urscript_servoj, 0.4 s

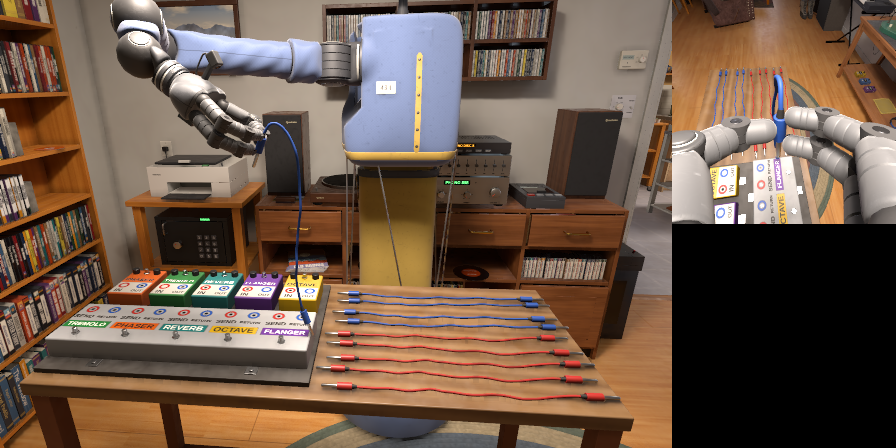R joints 98 59 -96 91 -47 42 149, 844 -272 439, 11 81 -57, 99 -13 0, 6, tips 0 -19 160, 15 10 160, -15 10 161. Torso joints 814. Base. Camera 1541 -41 537, -94 -13 -33, -13 99 -1
servoj([1.7155, 1.0301, -1.6699, 1.5933, -0.8249, 0.7340, 2.5960])
rq_move(245)
set_thumb([0.000, -0.019, 0.160])
set_index([0.015, 0.010, 0.160])
set_middle([-0.015, 0.010, 0.161])
set_torso([0.814])
set_base([0.000, 0.000, 0.0000])

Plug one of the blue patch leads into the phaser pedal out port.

servoj([1.7464, 1.0740, -1.7610, 1.4523, -0.9002, 0.8608, 2.4044])
rq_move(255)
set_thumb([0.000, -0.006, 0.152])
set_index([0.015, 0.002, 0.155])
set_middle([-0.015, -0.003, 0.153])
set_base([0.000, 0.000, 0.0005])
